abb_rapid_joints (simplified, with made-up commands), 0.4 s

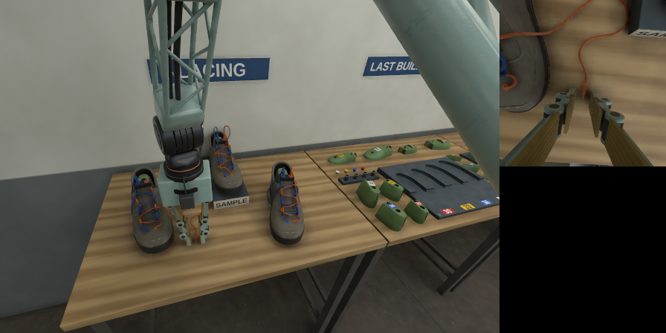R joints -15 46 106 -1 28 19, 768 190 29, 0 0 -100, -8 -100 0, 27. Torso joints 162. Camera 305 176 585, 79 -25 -56, -28 -96 3
MoveAbsJ [-14.5,45.9,105.7,-0.6,28.2,19.4], v10, fine, tool0;
g_MoveTo 27.0;
Set_torso [162.3];

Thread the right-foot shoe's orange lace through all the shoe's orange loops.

MoveAbsJ [-13.6,47.1,100.5,-0.4,32.3,18.4], v100, fine, tool0;
g_MoveTo 33.8;
